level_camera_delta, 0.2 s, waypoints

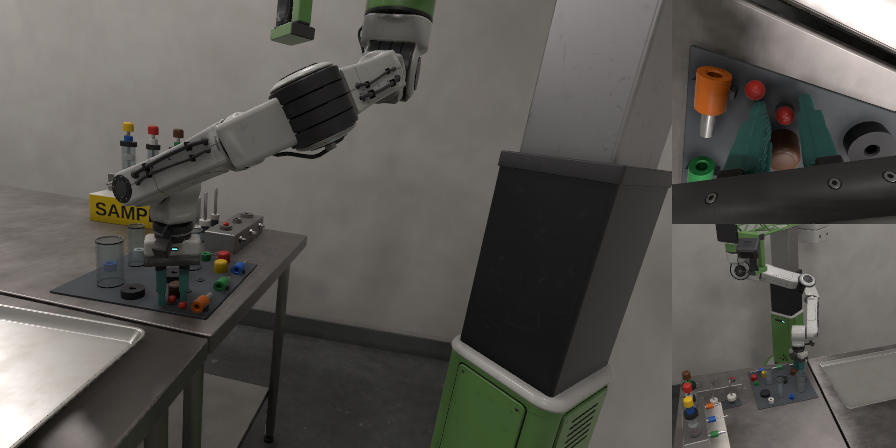R -280 351 663, 0 100 0, -92 0 -39, 27. Base. Camera 373, 3 24 97, 99 -12 0

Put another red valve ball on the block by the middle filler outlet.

R500500500500500500482 B500500500
